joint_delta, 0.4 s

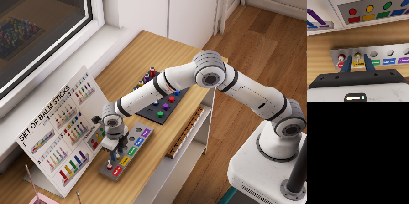R joints -42 45 82 0 53 33, 524 423 843, -1 0 -100, 16 -99 0, 36. Torso joints 437. Camera -202 1101 2148, 44 -54 -72, -78 -63 0

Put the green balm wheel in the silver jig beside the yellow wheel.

R523430507500563477500
